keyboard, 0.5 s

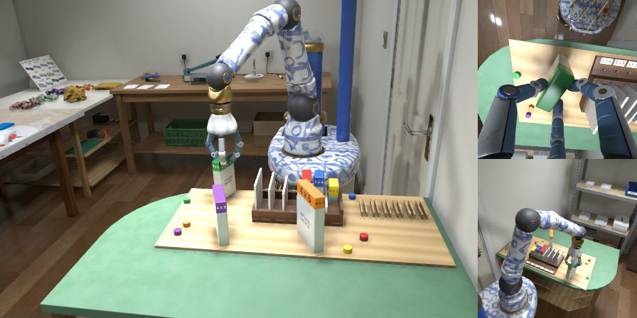R -68 457 1113, 0 100 0, 84 1 -55, 33, tips 0 -26 147, 20 13 146, -20 13 146. Base. Camera 596, -2 38 92, 100 5 0

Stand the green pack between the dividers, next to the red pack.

> d33 r86 s18 i1 q4 x15 index 1 0 1 middle -1 0 1
